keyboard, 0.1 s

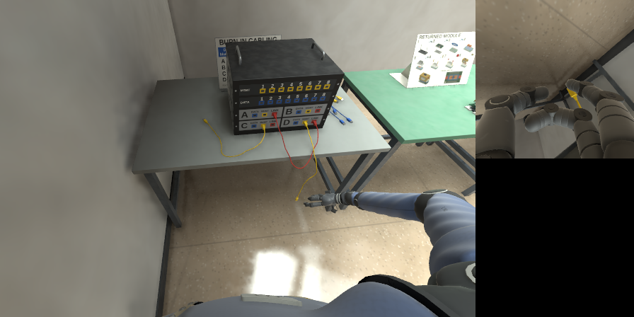R 443 1151 635, -65 67 34, -72 -41 -56, 2, tips 0 -22 169, 15 30 178, -15 -25 119. Base. Head -7 49. Camera 1563, 0 76 65, 100 1 0

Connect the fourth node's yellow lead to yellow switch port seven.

> a3 s3 e2
